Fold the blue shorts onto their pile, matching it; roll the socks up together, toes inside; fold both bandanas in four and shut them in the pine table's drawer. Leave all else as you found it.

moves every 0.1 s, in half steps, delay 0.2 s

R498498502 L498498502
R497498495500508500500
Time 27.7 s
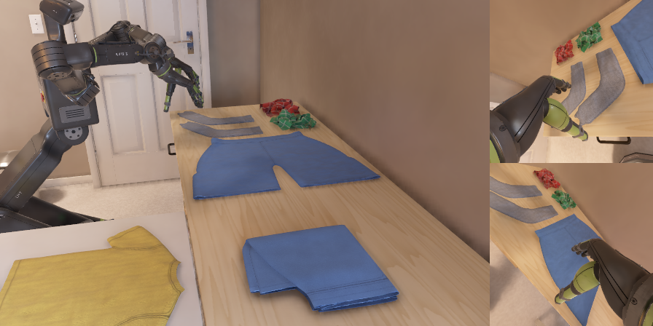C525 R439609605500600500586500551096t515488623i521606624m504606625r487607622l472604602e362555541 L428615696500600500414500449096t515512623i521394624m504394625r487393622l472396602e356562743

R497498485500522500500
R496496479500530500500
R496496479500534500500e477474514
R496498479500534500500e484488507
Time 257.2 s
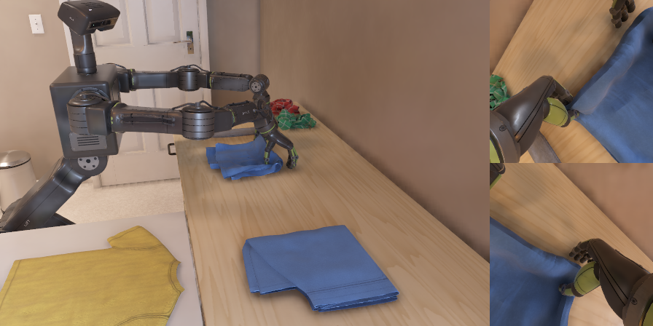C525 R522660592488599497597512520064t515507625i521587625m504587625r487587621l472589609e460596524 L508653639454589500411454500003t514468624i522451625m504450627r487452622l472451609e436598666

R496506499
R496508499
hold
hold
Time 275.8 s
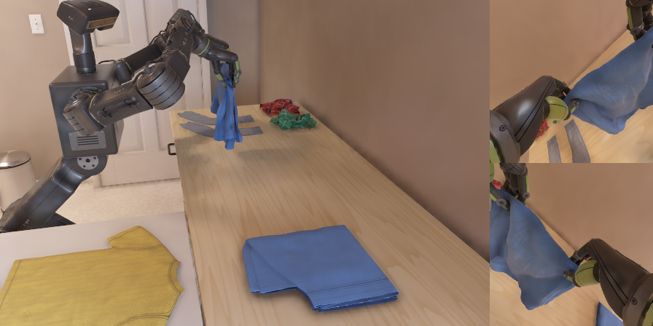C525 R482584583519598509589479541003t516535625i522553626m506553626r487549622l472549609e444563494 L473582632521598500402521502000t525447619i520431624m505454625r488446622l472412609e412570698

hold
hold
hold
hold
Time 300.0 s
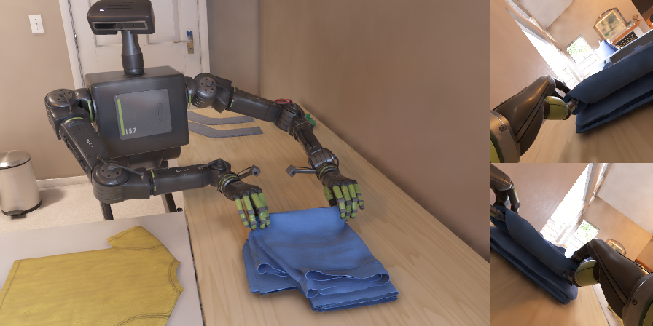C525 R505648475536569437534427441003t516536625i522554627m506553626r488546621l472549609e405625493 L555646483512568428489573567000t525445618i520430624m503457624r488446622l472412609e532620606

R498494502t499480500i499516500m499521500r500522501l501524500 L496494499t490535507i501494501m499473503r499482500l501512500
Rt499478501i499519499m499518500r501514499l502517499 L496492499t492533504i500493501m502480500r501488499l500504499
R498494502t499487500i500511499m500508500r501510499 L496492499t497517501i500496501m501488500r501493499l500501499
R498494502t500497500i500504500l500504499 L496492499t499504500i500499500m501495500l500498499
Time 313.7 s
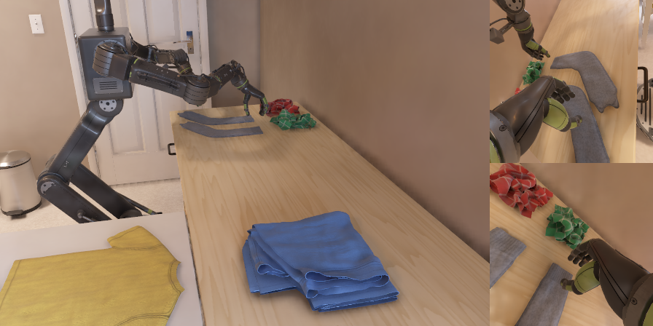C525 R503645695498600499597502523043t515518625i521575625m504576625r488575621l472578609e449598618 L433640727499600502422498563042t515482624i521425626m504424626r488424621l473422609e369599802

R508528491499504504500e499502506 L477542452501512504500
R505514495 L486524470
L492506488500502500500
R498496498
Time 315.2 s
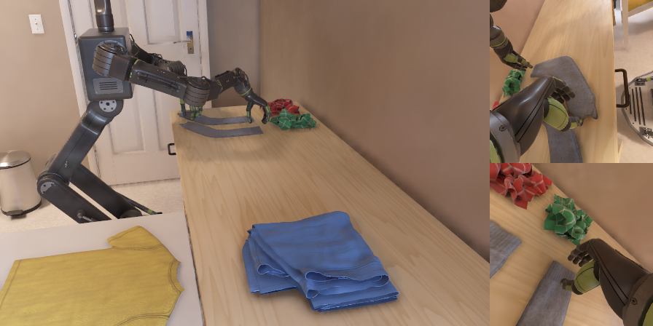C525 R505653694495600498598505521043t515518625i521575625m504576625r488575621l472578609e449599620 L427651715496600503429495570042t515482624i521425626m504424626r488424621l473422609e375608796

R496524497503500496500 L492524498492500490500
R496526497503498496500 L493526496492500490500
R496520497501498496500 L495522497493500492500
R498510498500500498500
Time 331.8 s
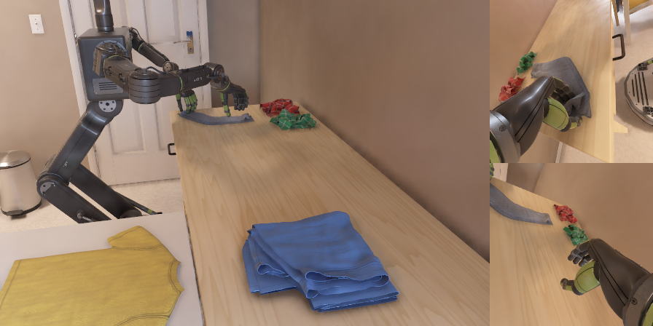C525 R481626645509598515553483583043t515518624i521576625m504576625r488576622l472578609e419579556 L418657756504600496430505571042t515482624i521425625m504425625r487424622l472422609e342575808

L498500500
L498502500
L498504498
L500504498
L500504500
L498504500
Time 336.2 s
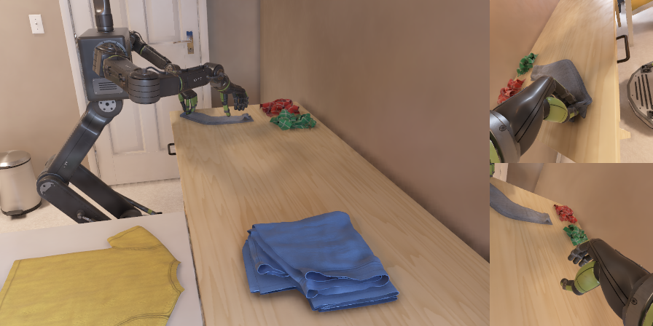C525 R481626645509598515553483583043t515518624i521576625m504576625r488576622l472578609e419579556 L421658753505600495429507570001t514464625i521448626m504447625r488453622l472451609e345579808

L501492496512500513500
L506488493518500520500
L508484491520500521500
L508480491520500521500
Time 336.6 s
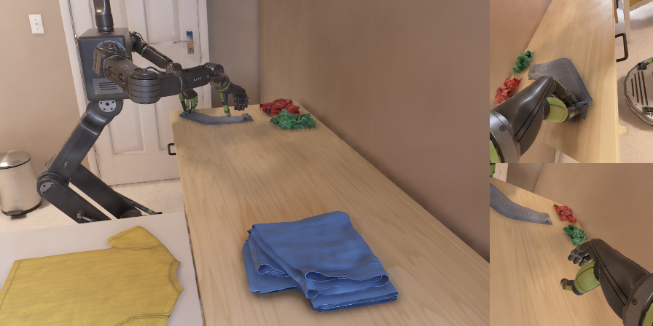C525 R481626645509598515553483583043t515518624i521576625m504576625r488576622l472578609e419579556 L421657752499600501429499571001t515463625i521448626m504447626r488453622l472451609e346581808

L508482491520500521500
L508482489522500521500
L508484489522500521500
L509484488520500521500
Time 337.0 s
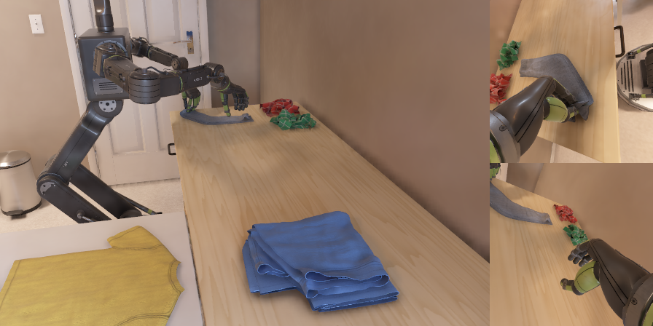C525 R481626645509598515553483583043t515518624i521576625m504576625r488576622l472578609e419579556 L422654752484597515431478569001t515463625i521448626m504447626r488453622l472451609e354588807

L509488488520502521500
L511492488522502521500
L513496484522500521500
L514500482520500521500
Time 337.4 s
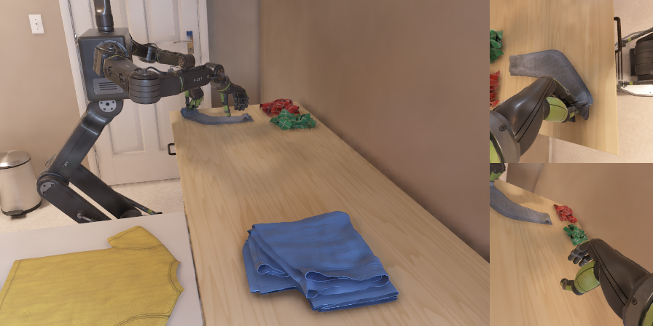C525 R481626645509598515553483583043t515518624i521576625m504576625r488576622l472578609e419579556 L424651750469590530436457564001t515463625i521448626m504447626r488453622l472451609e368596803

R498498500 L514502482518500520500
L516502483519500518500
L516502483519502518500
L513504484517502516500
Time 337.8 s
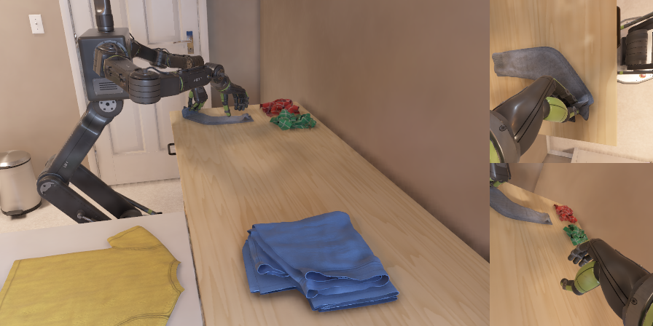C525 R481626645509598515553483583043t515518624i521576625m504576625r488576622l472578609e419579556 L427651747456579542444439556001t515463625i521448626m504447626r488453622l472451609e383602796

L511510486516500513500e548502467
L508510489512500511500e535496477
hold
hold
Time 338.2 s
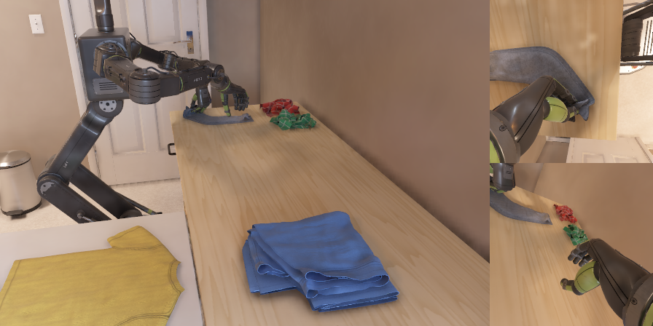C525 R481626645509598515553483583043t515518624i521576625m504576625r488576622l472578609e419579556 L430653744448568552452426548000t515463625i521448626m504447626r488453622l472451609e395604789

L498500502
hold
hold
hold
hold
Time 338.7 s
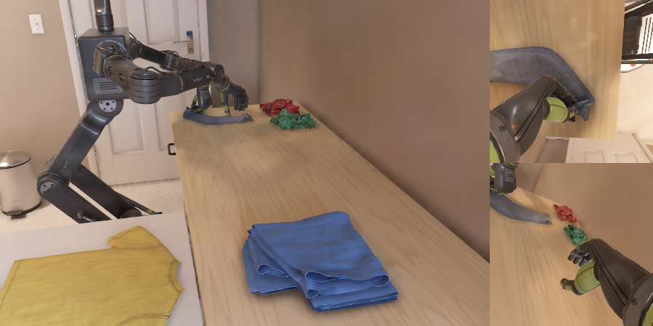C525 R481626644509598515553483583043t515518624i521576625m504576625r488576622l472578609e419579556 L430653744447566553453425547000t515463625i521448626m504447626r488453622l472451609e397603787

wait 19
R498486498 L498496500490500490500
R499472496 L498494500480500477500t504467485i498517493m500507496r499496500l499497501
R497464495 L498494500475500472500t502491495i500496500m500493499r499484501l498486502
R497466495 L500496498473500474500t500514499i499482500m500482500r500474500l499478501
R499466496 L505498497474500476500t500522500i498482499m500479500r500480500l501477499
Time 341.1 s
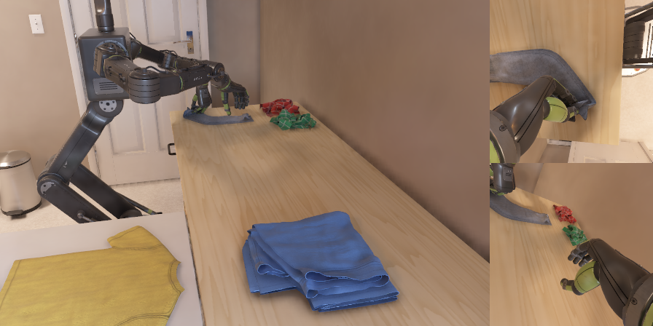C525 R482623644509598515553482583043t515518624i521576625m504576625r488576622l472578609e419578556 L431653743452574548448433552000t515463625i522448626m504447626r487452622l472450610e393603790

R499468494 L505498497476498477500t500525501i498480498m500483500r501491499l502487499
R499468494 L503498496480498479500t500512500i499489499m500492499r501493499l502492499
R499466494 L503498496483500482500t500503500i500495500m500498500l501496499
R499466494 L503498496485500485500
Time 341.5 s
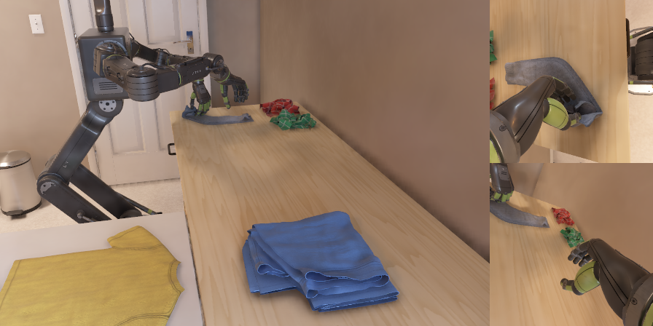C525 R482616643509598515553483583043t515518624i521576625m504576625r488576622l472578609e418576556 L432653742468589532437454563038t515480624i521429626m504425626r487428622l472425610e382602796

R499466494 L503500496486500487500
R499466494 L503498496488500487500
R499468494 L503496495490500490500
R499468494 L503496496491500492500
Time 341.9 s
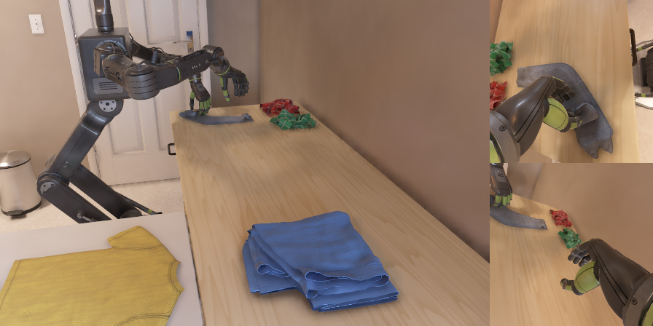C525 R482609641509598515553483583043t515518624i521576625m504576625r488576622l472578609e418575555 L434653740478595522432469567045t515483624i521423626m504423626r488423621l473422609e375601799

R499468494 L501498496491500492500
R499480496
R498492500
hold
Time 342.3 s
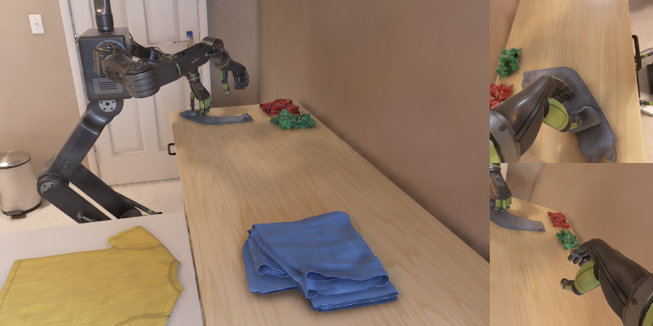C525 R482603640509598515553483583043t515518624i521576625m504576625r488576622l472578609e418573555 L435653739485598515431479569045t515483624i521423626m504423626r488423621l473421609e371600801

hold
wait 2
R496498501
L498500502
R498498502
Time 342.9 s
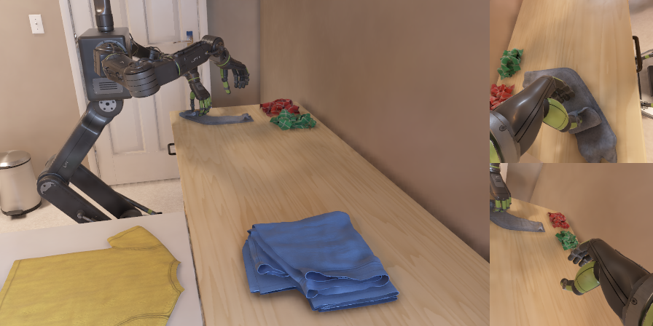C525 R482602640509598515553483583043t515518624i521576625m504576625r488576622l472578609e418573555 L435653739486598515431480569045t515483624i521423626m504423626r488423621l473421609e371600801

hold
L498498500
hold
L498488502498500498500t500494500i500506500m500506500r500505500l500505500
L495472503496500497500
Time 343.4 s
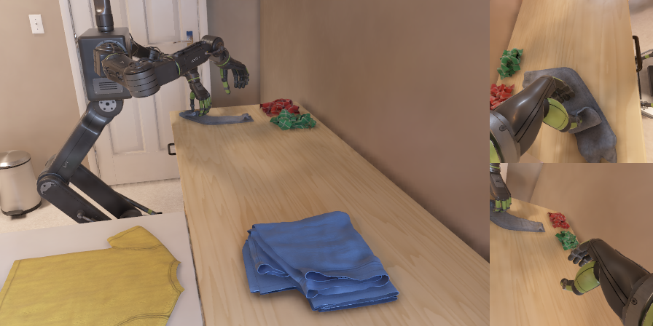C525 R482602640509598515553483583043t515518624i521576625m504576625r488576622l472578609e418573555 L435653739486598515431480569045t515483624i521423626m504423626r488423621l473421609e371600801

L490464508493500494500t500494500i500506500m500506500l500505500
L482468517491500492500t500492499i500504499m500502499r500503500l500503500
L474480525492500490500t500500499i500501500
L471490531493500492500t500501500m500501500
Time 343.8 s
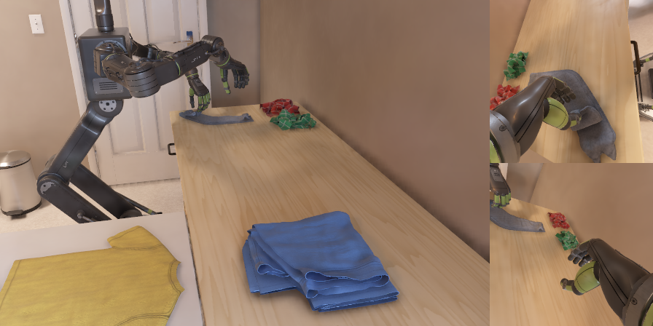C525 R482602640509598515553483583043t515518624i521576625m504576625r488576622l472578609e418573555 L434648740489599511430484570032t515477624i521430626m504430626r488428621l472427609e368597802

L471496533493500494500
L468498534495500495500
L468500534495500495500
L469498532493500494500
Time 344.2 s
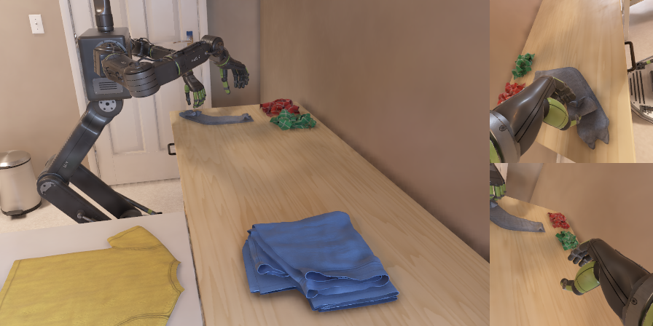C525 R482602640509598515553483583043t515518624i521576625m504576625r488576622l472578609e418573555 L428646747494600506429491570031t515476624i521430626m504431625r488430621l472428609e357589806

L469504530493500494500
L470512528495498495500
L475522523495498495500
L482530517495500495500
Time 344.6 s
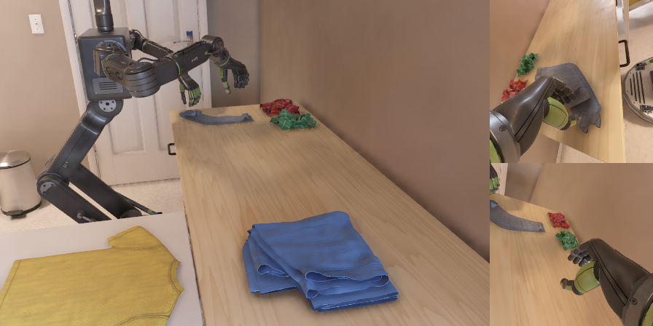C525 R482602640509598515553483583043t515518624i521576625m504576625r488576622l472578609e418573555 L422647753498600502429498571031t515476624i521430626m504431625r488430621l472428609e346579808

L488528510
L495514505
hold
L498498498
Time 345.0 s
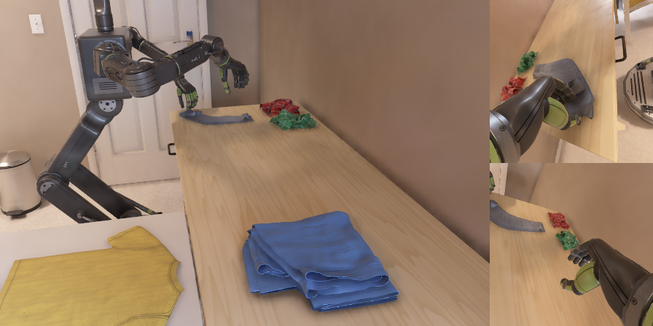C525 R482602640509598515553483583043t515518624i521576625m504576625r488576622l472578609e418573555 L419653756501600499429501570031t515476624i521430626m504431625r488430621l472428609e342574808

hold
hold
hold
L500508500500500498500
L500516498
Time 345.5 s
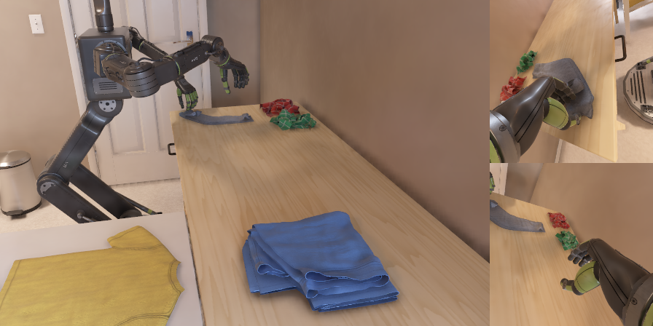C525 R482602640509598515553483583043t515518624i521576625m504576625r488576622l472578609e418573555 L419653756501600499429501570031t515476624i521430626m504431625r488430621l472428609e342574808

L500518498
L500518498
R498498500
L498502500
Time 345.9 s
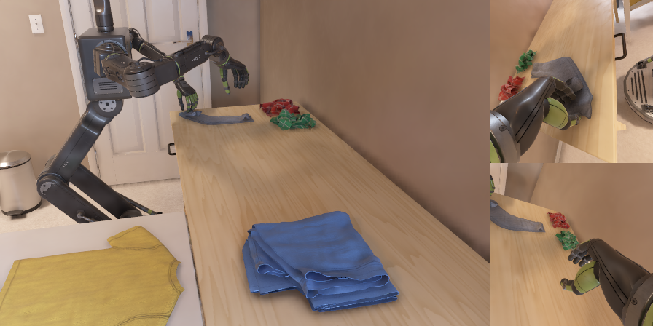C525 R482602640509598515553483583043t515518624i521576625m504576625r488576622l472578609e418573555 L419656756501600499429502570031t515476624i521430626m504431625r488430621l472428609e343576808

hold
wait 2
L498500500
L498502500
L500504500
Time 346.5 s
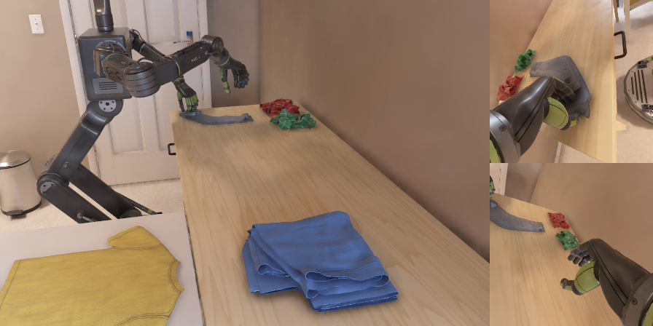C525 R482602640509598515553483583043t515518624i521576625m504576625r488576622l472578609e418573555 L419657756502600499429502570031t515476624i521430626m504431625r488430621l472428609e344577808

L500504500
L498504500
L498504498
L498504498
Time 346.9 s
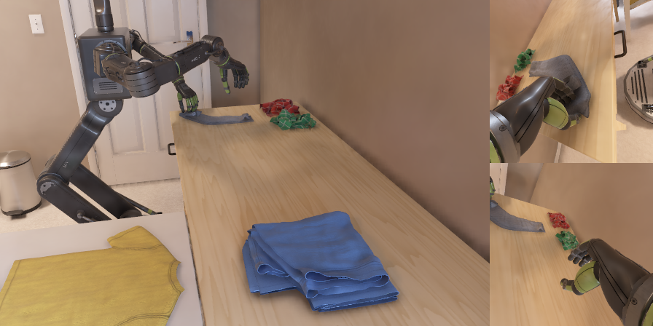C525 R482602640509598515553483583043t515518624i521576625m504576625r488576622l472578609e418573555 L419658756502600499429502570031t515476624i521430626m504431625r488430621l472428609e344578808

L498504500
L498504500m500499500
hold
Lm500498500
hold
Lm500498501
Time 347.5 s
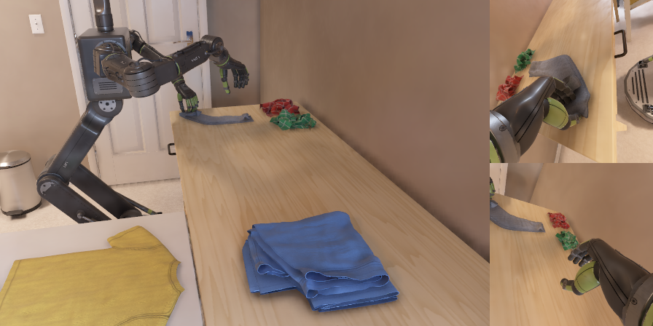C525 R482602640509598515553483583043t515518624i521576625m504576625r488576622l472578609e418573555 L419659756502600499429502570030t515476624i521431625m504431625r488430621l472428609e344578808

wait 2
Li499499500
L498504500500502502500t500495500i500505500m500504500r500504500l500505500
L500504498
L503504496t500495500m500505500r500504500l500505500
L503504496t500496500i500505500m500504500r500504500l500505500
L501504496502500502500t500496500i500505500m500504500r500504500l500505500
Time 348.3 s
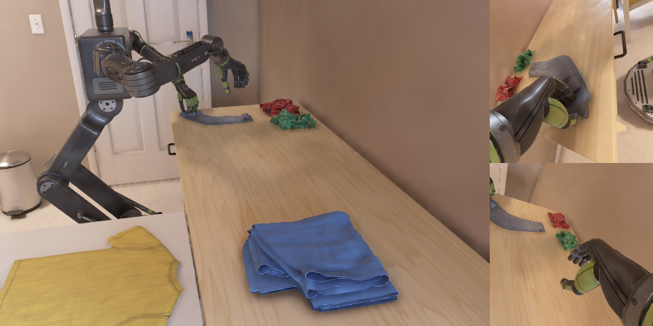C525 R482602640509598515553483583043t515518624i521576625m504576625r488576622l472578609e418573555 L420659755502600498430503571024t515473624i521434625m504434625r488433621l472432609e344579808

L500504498t500496500i500504500m500504500r500504500l500505500
L501504496t500496500i500505500m500504501r500504500l500505500
L501504496t500496500i500505500m500504501r500504500l500505500
L501504496t500496500i500504500m500504500r500504500l500505500
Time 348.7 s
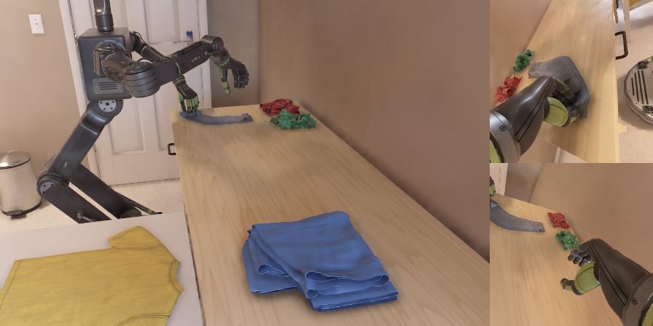C525 R482602640509598515553483583043t515518624i521576625m504576625r488576622l472578609e418573555 L421659754501600498429502571014t515468624i521440625m504439625r488437621l472438609e345580808

L501504496t500495500i500505500m500505500r500504500l501505500
L500504498t500495500i500505500m500504500r500504500l501506500
Lt500495500i500505500m500504501r500504500l500505500
Lt500493499i500505499m500504500r500504500l500505500
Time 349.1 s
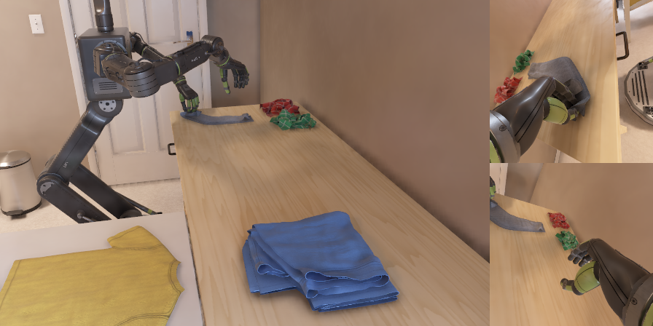C525 R482602640509598515553483583043t515518624i521576625m504576625r488576622l472578609e418573555 L422659753501600499429502571003t515464625i521445625m504445625r488442621l472444609e346581807

L498504502t500497499i500506498m500505500r500504500
Lt500494498i500503499m500501499r500507500
Lt501482494i499509497m500503498
Lt503468487i498515494m501506497
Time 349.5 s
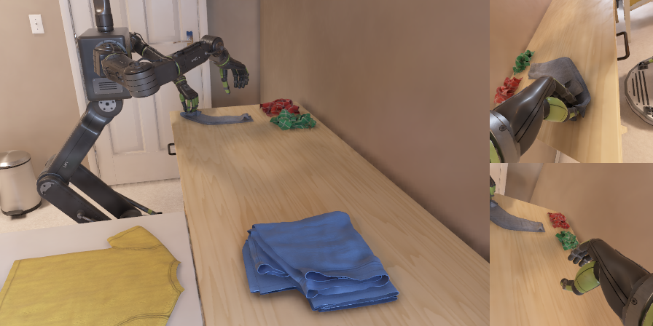C525 R482602640509598515553483583043t515518624i521576625m504576625r488576622l472578609e418573555 L422658753501600499429502571000t515464626i521448626m504449626r488447621l472450609e346582807

Lt505459479i498521490m501509495
L498502502
Li500523489m501509495
hold
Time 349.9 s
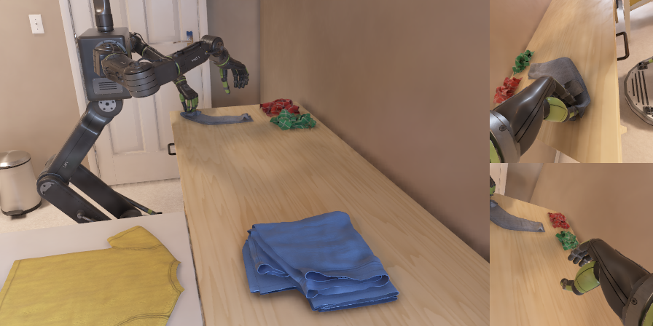C525 R482602640509598515553483583043t515518624i521576625m504576625r488576622l472578609e418573555 L422658753501600499430502571000t515462625i519448626m504450625r488453621l472451609e346582807

Lm500510495
hold
L498494498502500502500
L501486496505500507500t504460479
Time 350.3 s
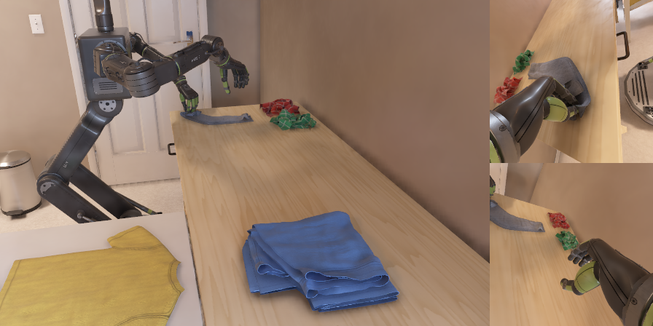C525 R482602640509598515553483583043t515518624i521576625m504576625r488576622l472578609e418573555 L422658753501600499429502571000t516462625i521448626m504450625r488453621l472451609e346582807

L506480493508500510500
L506476491510500510500
L508474489512500511500
L511474488512500511500
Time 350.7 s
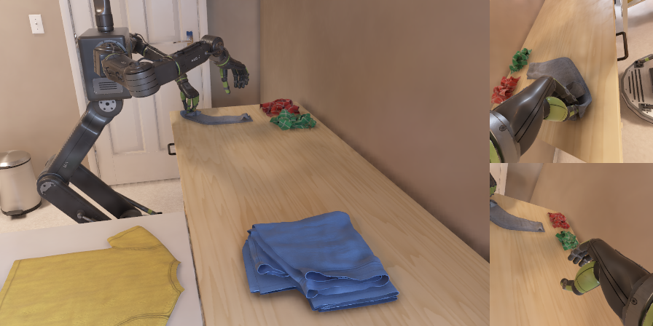C525 R482602640509598515553483583043t515518624i521576625m504576625r488576622l472578609e418573555 L422656752496600503430495571000t516461625i521447626m502451625r488453621l472451609e348583807

L511476488512500511500
L511476488512500511500
L513478486512500511500
L514482482512500513500
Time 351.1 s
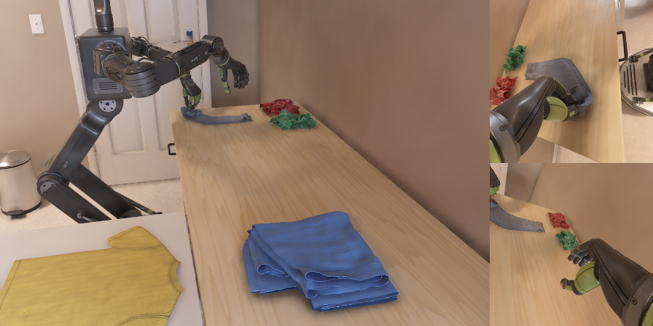C525 R482602640509598515553483583043t515518624i521576625m504576625r488576622l472578609e418573555 L424651751488599512430483570000t516461625i521447626m502451625r488453621l472451609e353587807

L516484481514500513500
L518488481516500513500
L519490479515502515500
L519490479515502515500
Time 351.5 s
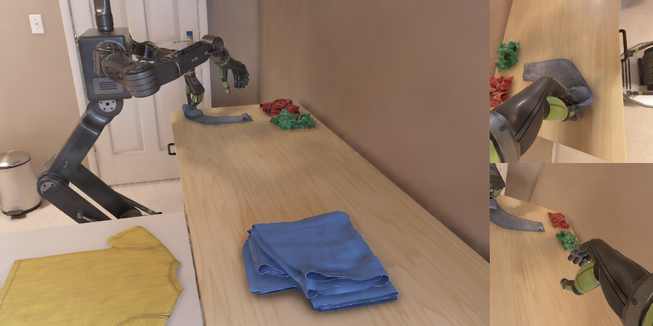C525 R482602640509598515553483583043t515518624i521576625m504576625r488576622l472578609e418573555 L427647748479595521432470567000t516460625i521447626m502451625r488453621l472451609e364594804

L519492479514500513500
L519496477514500513500
L517500479514500513500
L517502479514500513500
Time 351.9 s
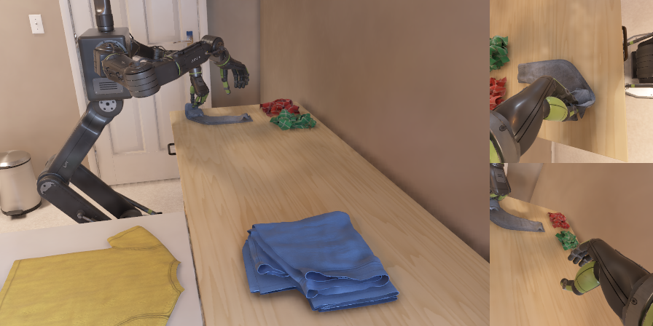C525 R482602640509598515553483583043t515518624i521576625m504576625r488576622l472578609e418573555 L431646744469590531436456563000t516460625i521447626m502451625r488453621l472451609e378599799

L519506479514500513500
L519506479516502513500
L516508481514500513500
L516512483512500513500
